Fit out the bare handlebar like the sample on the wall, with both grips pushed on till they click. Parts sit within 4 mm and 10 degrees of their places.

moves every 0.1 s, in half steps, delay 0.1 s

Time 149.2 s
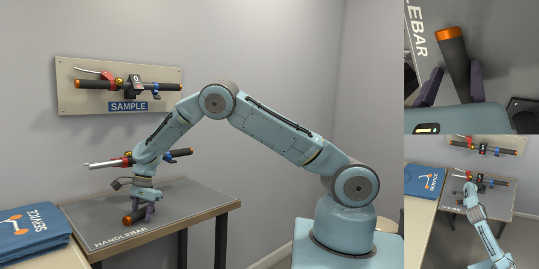C509 R446603453484595474416500554050e510505431

hold
R500500500500500500460
R500500500500500500460
R500500500500500500460
R500500500500500500465
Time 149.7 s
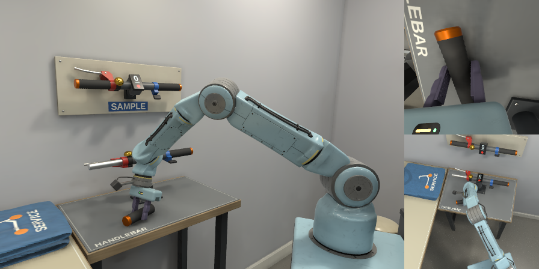C509 R446603453484595474416500554031e510505431

hold
hold
R496494499502502500500
R478472496507506506500
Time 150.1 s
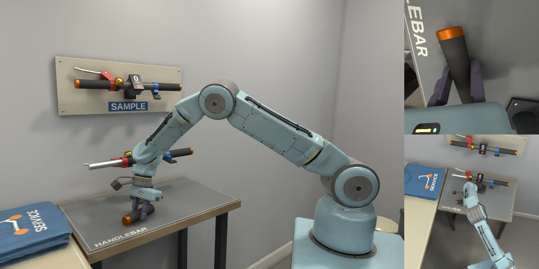C509 R446603453484595474416500554030e510505431

R457452491512508513500
R433448486518512520500
R414452482522514523500
R402456480521514525500
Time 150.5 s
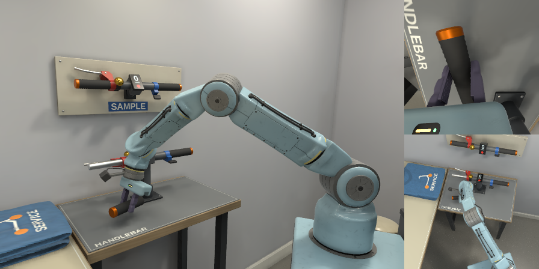C509 R435594450472595486421485560030e511503425

R401458484523514525500
R403458486523512527500
R404454489523510527500
R404446499523510527500
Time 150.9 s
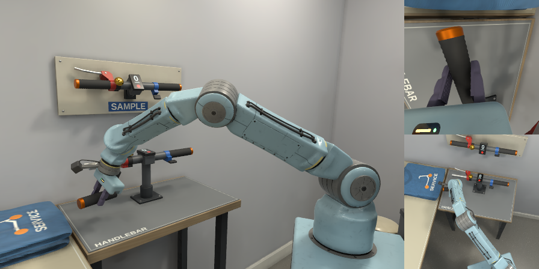C509 R413584447454588505432461562030e507508414

R407442504523512527500
R412436511523512527500
R427434520523512525500
R459444532520510520500
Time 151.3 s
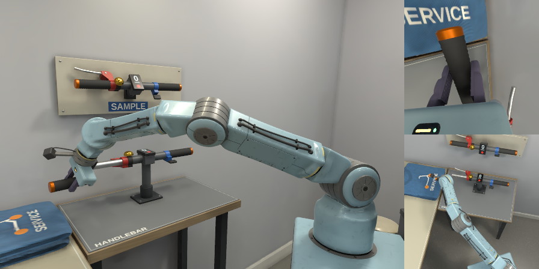C509 R394571448439576524447439559030e502519409

R487460536515508515500
R499480524
R500494508
hold
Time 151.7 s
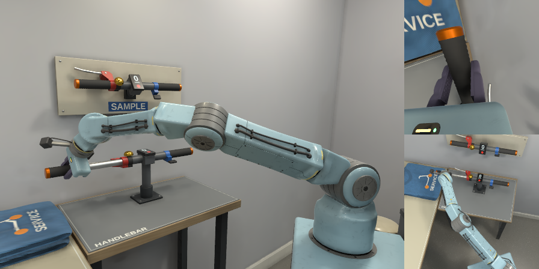C509 R391563454434567533455429555030e501523409

hold
hold
R503500505
R507500507
R509500508
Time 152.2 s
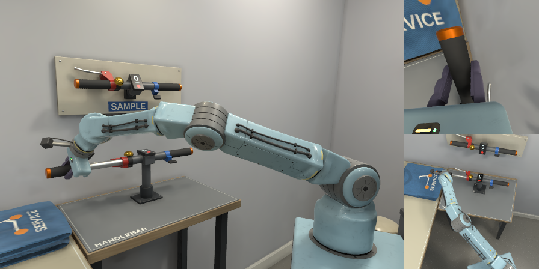C509 R391564455434568533455429555030e501522409

R509502506
R509502506
R509500508
R509500508
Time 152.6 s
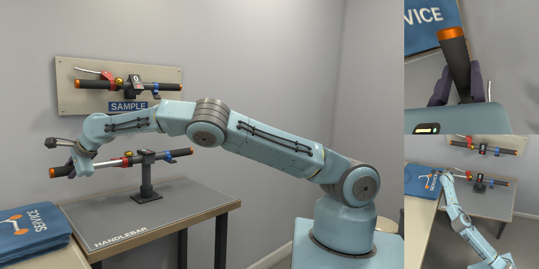C509 R393564456434567533455429555030e502520409

R507500507
hold
R500500500
hold
R502500500
R518500514
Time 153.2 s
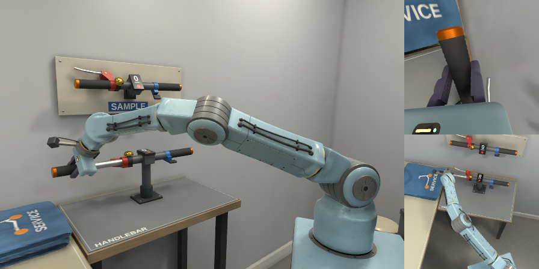C509 R394564457434568533455430555030e503519409

R535500530
R551500541
R556500546
R558500545
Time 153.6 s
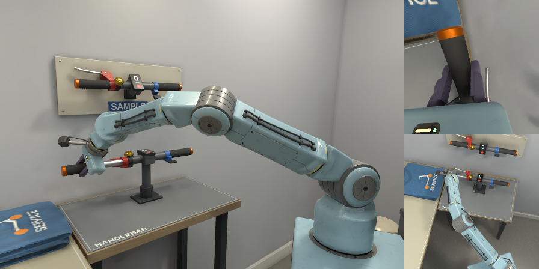C509 R401564462434567533455429555030e506511410

R555500542
R546500536
R535502528
R528502522
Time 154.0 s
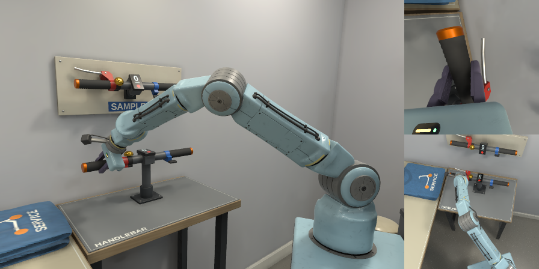C509 R412564471433567532455429555030e512500416

R526502522
R528502522
hold
hold
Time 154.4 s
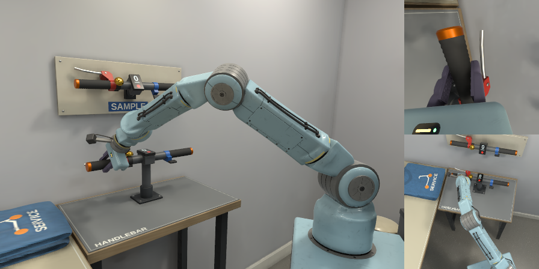C509 R414564472433567532456429555030e514497419

R514500509500502498500
R504500501
R498500498500502500500
R496500497
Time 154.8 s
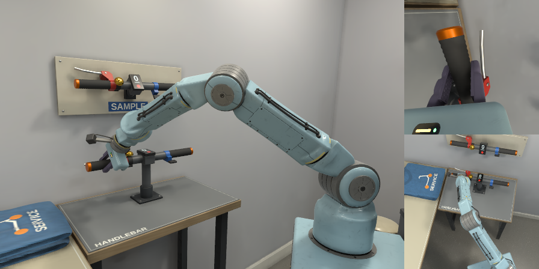C509 R414564473433567532456429555030e514498418

R496500497
hold
hold
R500500500 B500500500
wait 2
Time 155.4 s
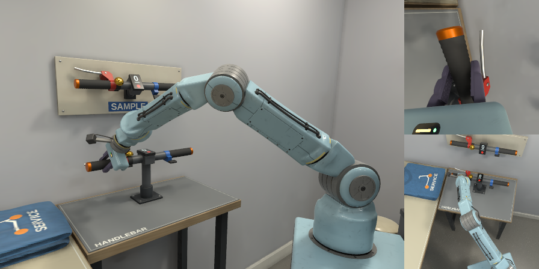C509 R414564473433567532456429555030e514498418

hold
R500500500500500500514
hold
hold
hold
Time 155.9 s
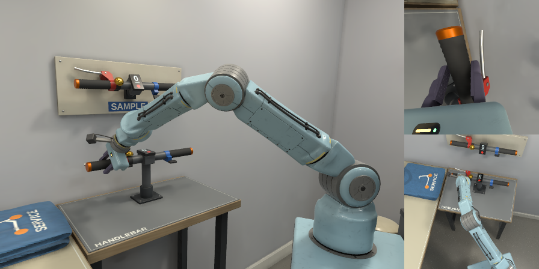C509 R414563473433567532456429555043e514498418

R500498498
R504492499
R513480495
R529466488
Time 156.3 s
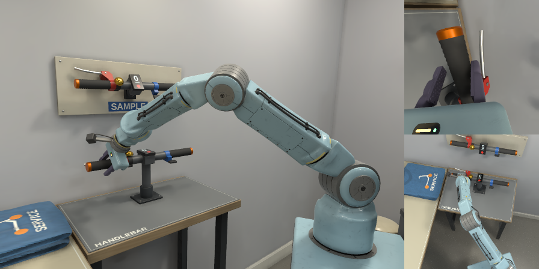C509 R414563472433567532456429555045e514498418

R541456478
R548450473
R547450469
R541454468
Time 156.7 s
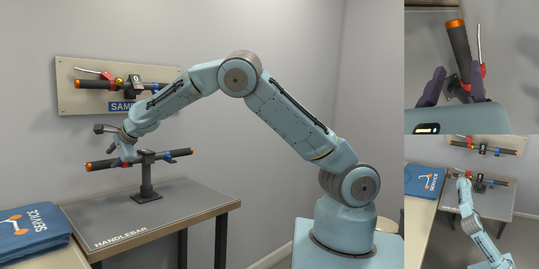C509 R422554468433567532456429555045e522488414

R530466473
R513484486
hold
R500500502
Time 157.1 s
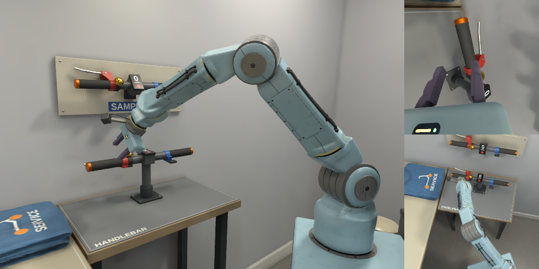C509 R429546463433567532456429555045e529482408

hold
hold
hold
hold
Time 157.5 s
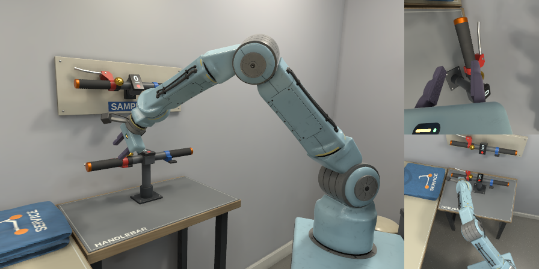C509 R429546463433567532456429555045e529482408

hold
hold
hold
hold
